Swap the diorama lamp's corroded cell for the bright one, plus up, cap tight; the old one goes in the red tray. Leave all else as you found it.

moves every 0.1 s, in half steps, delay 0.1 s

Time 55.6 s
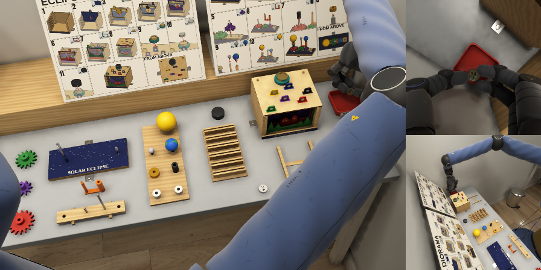C554 R593757471500600500432500574012t500480659i515515660m485515661e569646366

R494510499
R494526499e494520512
R493538497
R494538499
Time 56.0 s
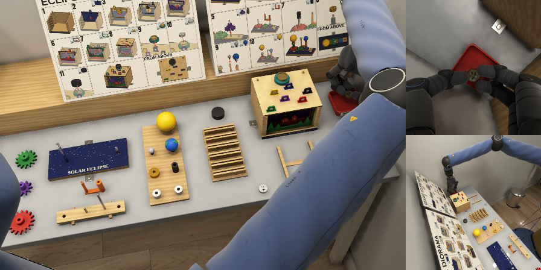C554 R593763471500600500432500574012t500480659i515515660m485515661e569648367

R496534498
R496524498
R498510497
hold
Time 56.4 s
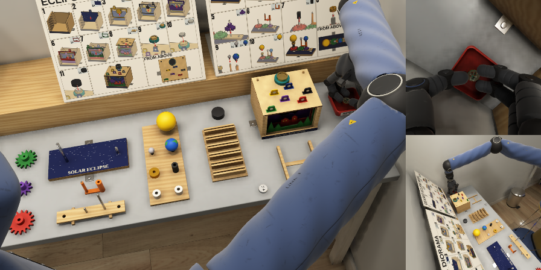C554 R593769471500600500432500574012t500480659i515515660m485515661e570651367

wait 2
Rt500504498i500496498m500496498
Rt500501499i500499499m500499499
Rt500499500i500501500m500501500
Rt500498500i500502500m500502500
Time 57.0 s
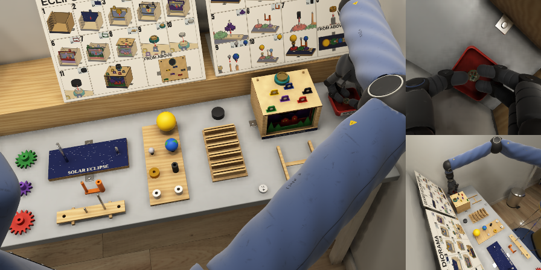C554 R593769471500600500432500574013t500480659i515515660m485515660e570651367

Rt500496500i500504500m500504500
Rt500491500i500511500m500511500
Rt500494500
hold
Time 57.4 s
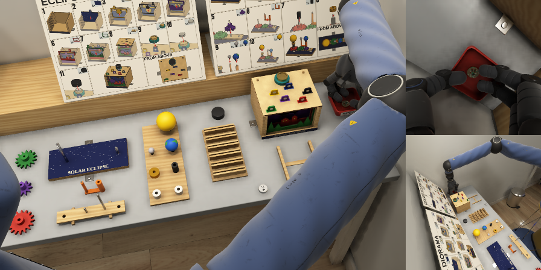C554 R593769471500600500432500574026t500473659i515522660m485522660e570651367

hold
hold
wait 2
R497494500
R497480500
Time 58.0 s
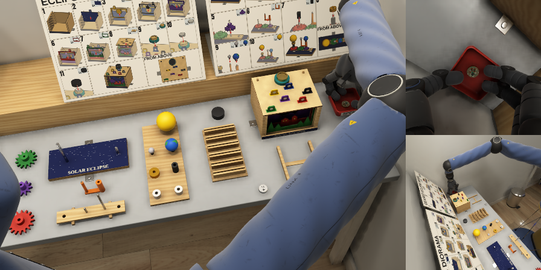C554 R593768471500600500432500574032t500472659i515527660m485526661e570651367

R499458498
R499434498
R496416498
R496400498e482454505
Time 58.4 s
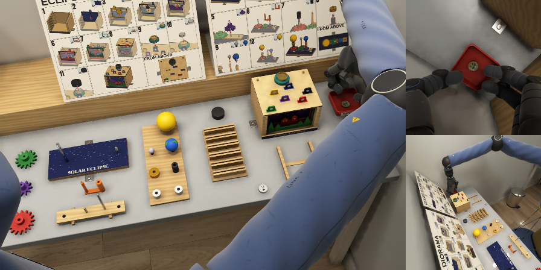C554 R593754471500600500432500574032t500472659i515527660m485526661e570645365

R496392498e478446503
R486392488502500499500
R476404476505498497500
R466432463510494490500
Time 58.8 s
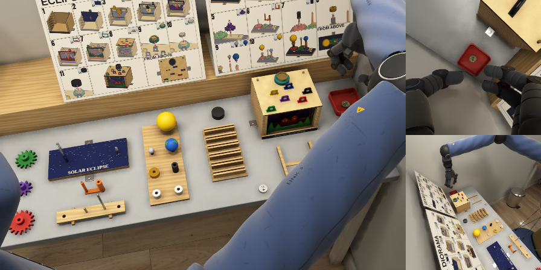C554 R590735469502600503432499573032t500472659i515527660m485526661e571631359

R460460457515490487500
R454478452520486483500
R445482446525484483500e556478399
R439484440528484480500e554482396
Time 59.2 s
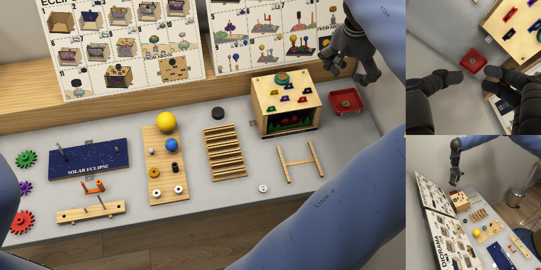C554 R580729458515597520424498565032t500472659i515527660m485526661e583623338

R436486437528484480500e549492402
R438488436528484480500e543500411
R439490438528482480500e537506420
R440490439528482480500e532508427
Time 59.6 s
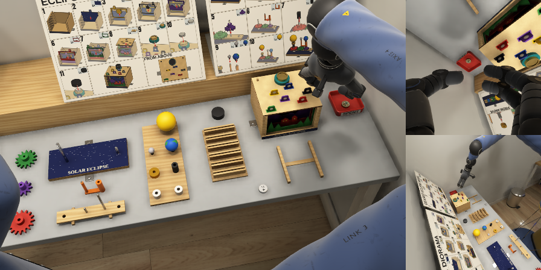C554 R569727447525588540417498556032t500472659i515527660m485526661e591621319

R439494438525484480500
R440494439518484485500
R441496441503482493500e514504461
R444500441487482502500e504492475
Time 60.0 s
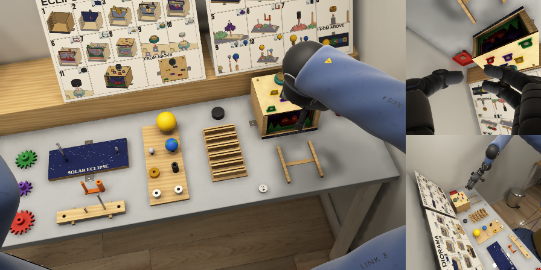C554 R557726434528580553411501546032t500472659i515527660m485526661e595621308

R444502444474484508500e496484491
R445502446466484511500e492484503
R445504446464484511500e491484511
R445504446462484512500e488484518
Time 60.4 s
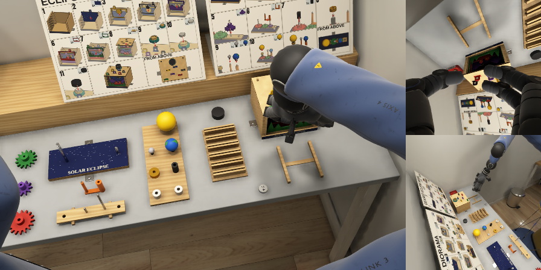C554 R545727422518590539406504534032t500472659i515527660m485526661e593617308

R442506445463484514500e486486522
R442506445463484514500e486488525
R445508446464484511500e484490533
R446518447464484511500e485494538
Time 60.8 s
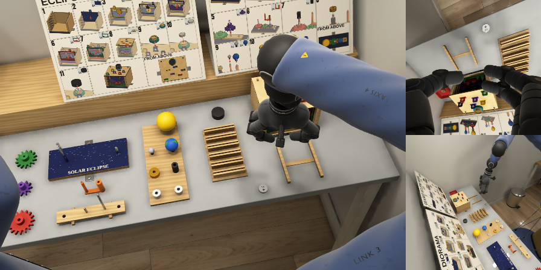C554 R532730408506599514402503520032t500472659i515527660m485526661e590614313

R447534452466486511500
R458556461474490508500
R474584477486494505500
R488598486e511556534
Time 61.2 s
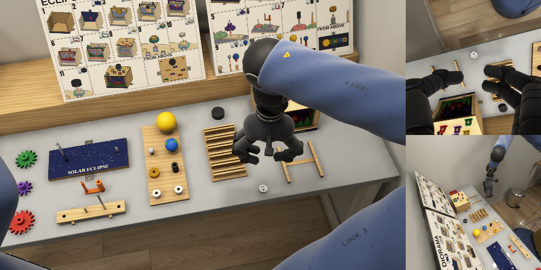C554 R525745401500600500401500513032t500472659i515527660m485526661e588618323

R494594492e511554529
R495576496e509548523
R494558499e509540516
R496536501e509526506
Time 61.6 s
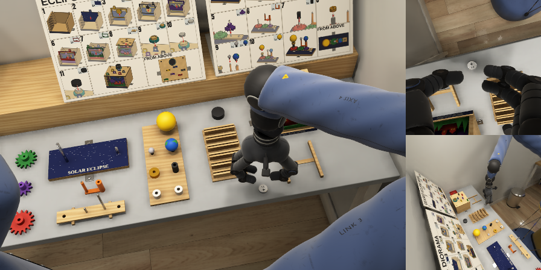C554 R524761401500600499401500513032t500472659i515527660m485526661e589627329

R497514500
hold
hold
R503512500
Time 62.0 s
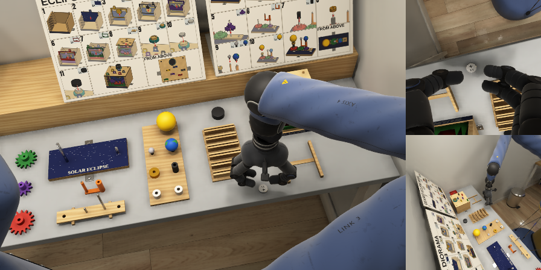C554 R524762401500600500401500513032t500472659i515527660m485526661e590629329

R506528501
R504540499
R503540500
R500532500
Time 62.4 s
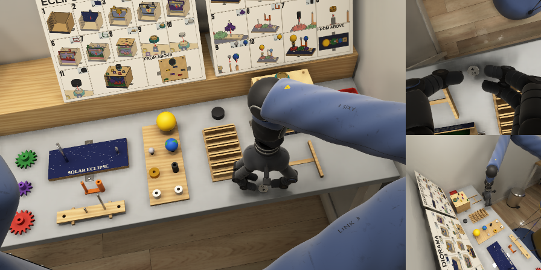C554 R525770401500600500401500513032t500472659i515527660m485526661e591634331

R499520498
hold
hold
R497498500
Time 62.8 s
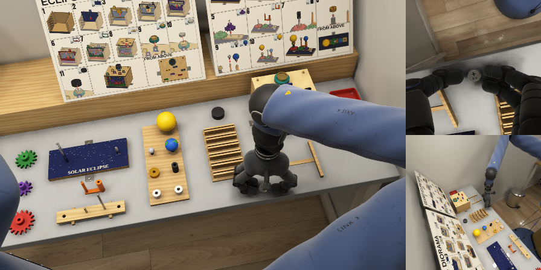C554 R526773401500600500401500513032t500472659i515527660m485526661e591636332

R497498500
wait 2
Rt500507500i500495500m500494500
hold
Ri500495500m500494500
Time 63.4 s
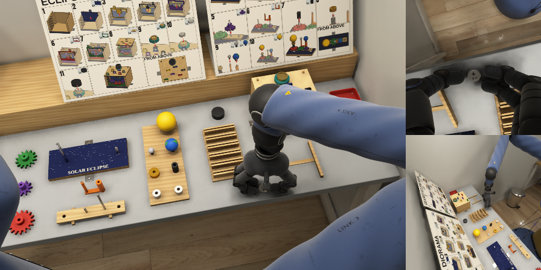C554 R526773401500600500401500513024t500477659i515523660m485522661e591636332

Rt500503500i500495500m500494500
Ri500495500m500494500
Rt500503500i500495500m500494500
Rt500503500i500495500m500494500
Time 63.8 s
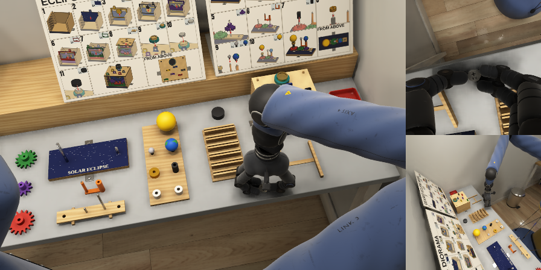C554 R526773401500600500401500513014t500480659i515518660m485516661e591636332

Rt500504500i500495500m500494500
Rt500500499i500499499m500499499
Rt500502497i500498498m500498498
Rt500504496i500497497m500497497
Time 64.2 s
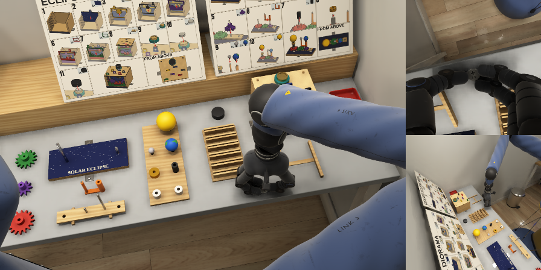C554 R526773401500600500401500513012t500480659i515516660m485513661e591636332

Rt500505497
R497492500e500496497
R497484500i500496498e499490496
R497470500e502484489
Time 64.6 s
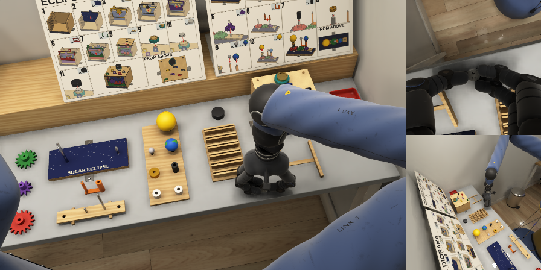C554 R525771401500600500401500513012t500480659i515516660m485514660e591635332

R499456498e503476480
R499436498e499468478
R497416500e498458472
R497400502e497446465
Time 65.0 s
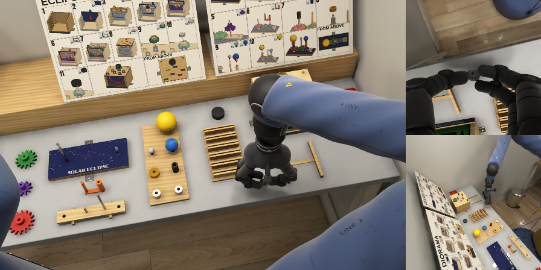C554 R526759401500600500401500513012t500480659i515516660m485514660e590627327

R497392500e495446465
R501390509502500499500e490446468
R504398524503500498500e487450478
R507416544511496495500e485458486
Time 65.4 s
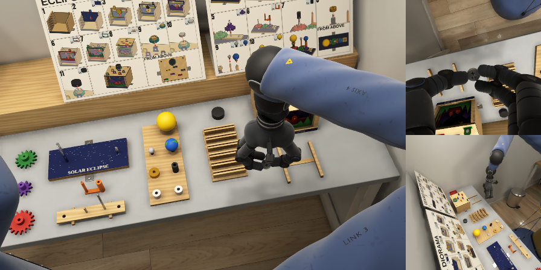C554 R526734404501600503401500513012t500480659i515516660m485514660e588615320

R511444561522494489500
R515466570530492484500
R516478575535490483500
R514484578536490482500e502506503
